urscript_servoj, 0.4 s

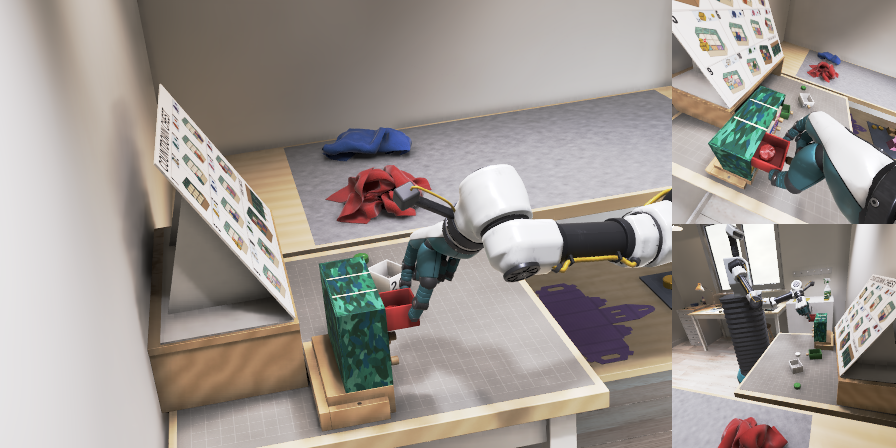R joints 20 30 85 -14 -94 109, 471 -557 152, 37 -16 -91, -37 -93 1, 29, tips 15 17 124, 15 75 125, 6 45 63, -10 43 55, -22 42 51. Torso joints 399. Base. Camera 1087 416 772, -43 -81 -40, -85 51 -11
servoj([0.3541, 0.5231, 1.4757, -0.2499, -1.6485, 1.9020])
rq_move(179)
set_thumb([0.015, 0.017, 0.124])
set_index([0.015, 0.075, 0.125])
set_middle([0.006, 0.045, 0.063])
set_ring([-0.010, 0.043, 0.055])
set_little([-0.022, 0.042, 0.051])
set_torso([0.399])
set_base([0.000, 0.000, 0.0000])

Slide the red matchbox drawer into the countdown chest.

servoj([0.3840, 0.5097, 1.4412, -0.2670, -1.6432, 1.8974])
rq_move(220)
set_thumb([0.016, 0.036, 0.121])
set_index([0.017, 0.058, 0.122])
set_little([-0.022, 0.042, 0.050])
set_base([0.000, 0.000, 0.0002])
